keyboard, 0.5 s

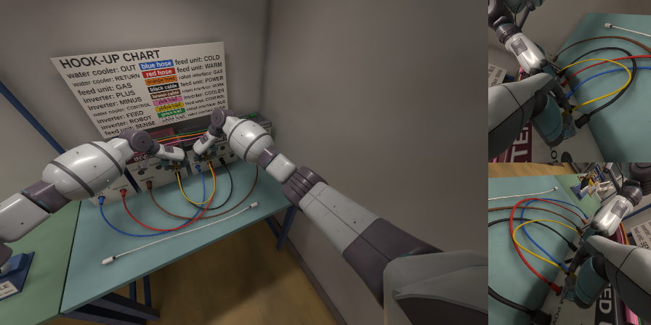R -195 615 670, -6 95 30, -89 8 -44, 3, tips 26 41 133, 27 72 136, 9 56 78. L -330 616 602, -20 95 23, -89 -8 -45, 2, tips 22 -42 133, 27 -72 136, 9 -56 78. Base. Camera 737, 0 69 72, 100 0 0

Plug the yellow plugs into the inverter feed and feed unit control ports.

R> x3 thumb 0 11 -6 index 2 -8 -6 L> x1 thumb 2 -10 -5 index 3 8 -6
